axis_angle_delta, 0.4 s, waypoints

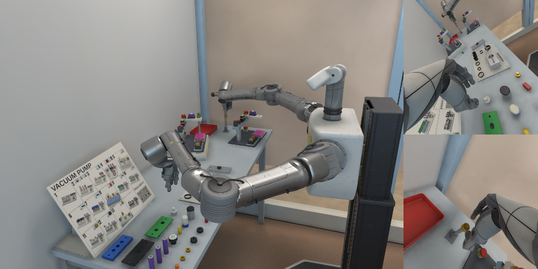R 674 -789 913, 1 -1 -100, 13 -99 2, 20, tips 16 25 122, 17 76 124, 7 47 80, -11 43 72. L 645 217 932, 0 0 -100, -11 99 0, 37, tips 14 -24 134, 26 -77 135, 7 -78 135, -11 -43 71. Base. Camera 145 1240 1583, 31 -88 -36, -95 -31 -5

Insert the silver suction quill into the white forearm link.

right position: 0.1 0.1 -2.4; rotation: -0.48 0.52 0.70 0.7; gripper: 2.0; thumb: 0.0 0.0 0.0; index: 0.0 0.1 -0.1; middle: -0.1 0.0 0.0; ring: 0.0 -0.1 0.0
left position: 0.0 0.0 0.0; thumb: 0.0 0.0 0.0; index: 0.0 -0.1 0.0; middle: 0.0 0.0 0.0; ring: 0.0 0.0 0.0
base: 0.0 0.0 0.0
